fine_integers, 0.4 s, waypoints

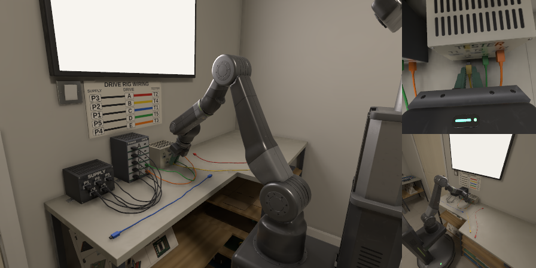R 651 -136 37, 49 0 -87, 1 -100 0, 13. Base. Camera -85 652 459, 56 -79 -25, -81 -59 2
65088,-13557,3746,-30371,-112,-8021,1281,0,0,0

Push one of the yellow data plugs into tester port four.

66349,-13631,3655,-30371,-109,-8020,0,-12,-3,-1
